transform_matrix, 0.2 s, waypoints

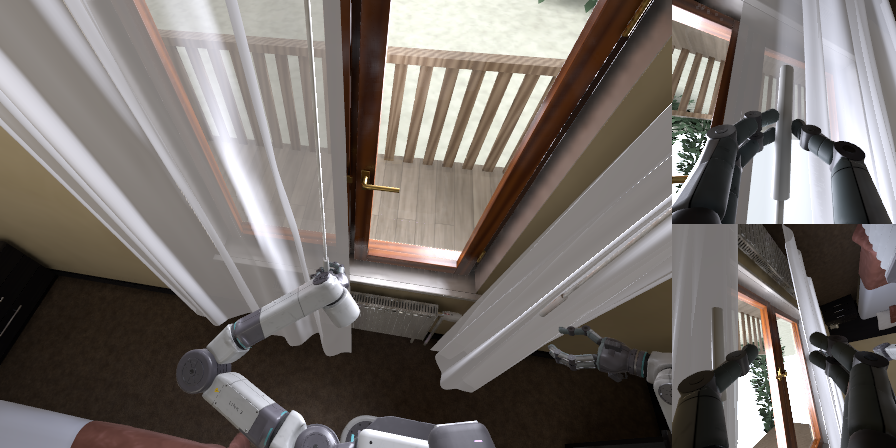R 403 -328 1215, 34 74 -58, -86 50 13, 56, tips 0 -37 145, 12 36 147, -12 36 146. L 517 332 1198, 71 32 -62, -41 91 0, 11, tips 0 15 145, 12 -13 147, -12 -12 147. Camera 37 187 2210, 54 12 -83, 18 -98 -3
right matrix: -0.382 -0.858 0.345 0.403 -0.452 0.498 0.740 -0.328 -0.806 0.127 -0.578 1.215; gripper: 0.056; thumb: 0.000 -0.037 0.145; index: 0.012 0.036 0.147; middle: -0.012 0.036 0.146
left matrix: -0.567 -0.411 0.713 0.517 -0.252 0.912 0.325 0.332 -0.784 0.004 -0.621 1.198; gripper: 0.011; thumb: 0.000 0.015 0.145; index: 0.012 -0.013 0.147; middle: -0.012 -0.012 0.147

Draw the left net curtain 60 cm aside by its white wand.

right matrix: -0.487 -0.811 0.323 0.405 -0.392 0.534 0.749 -0.273 -0.780 0.238 -0.578 1.225; gripper: 0.057; thumb: 0.000 -0.038 0.145; middle: -0.012 0.037 0.146
left matrix: -0.567 -0.410 0.715 0.506 -0.252 0.912 0.324 0.378 -0.785 0.003 -0.620 1.199; gripper: 0.000; thumb: 0.000 -0.008 0.134; index: 0.012 0.006 0.139; middle: -0.012 0.005 0.139
